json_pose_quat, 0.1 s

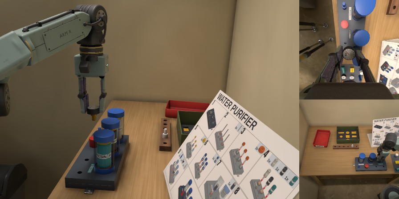R 532 -80 203, 1 0 -100, 97 -26 1, 36. Base. Camera 530 -863 459, 20 94 -29, 98 -20 4
{"arm": {"position": [0.532, -0.080, 0.203], "rotation": [0.004, 0.792, 0.610, 0.004], "gripper": 0.036}, "base": [0.000, 0.000, 0.000]}

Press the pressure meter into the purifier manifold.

{"arm": {"position": [0.512, -0.088, 0.154], "rotation": [-0.002, 0.792, 0.610, 0.001], "gripper": 0.027}}
